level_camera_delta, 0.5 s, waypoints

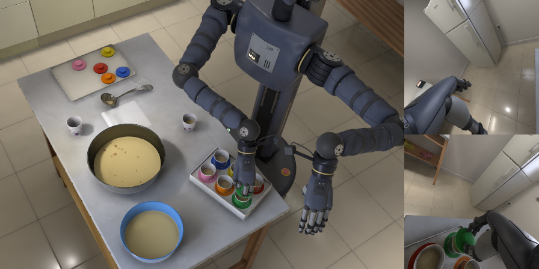R 258 1396 807, 0 100 0, -1 0 -100, 22, tips 15 27 124, 24 64 126, 6 64 125, -10 42 58, -22 41 53. L 387 1186 612, 0 100 0, 17 0 99, 96, tips 15 12 123, 21 -106 124, 4 -106 125, -13 -107 122, -28 -104 102. Base. Camera 1522, 6 80 59, 100 -8 0

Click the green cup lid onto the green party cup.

R499533500500500500486t501508498i499494499m500498500r500500500l500500500 L500500500 B500500500
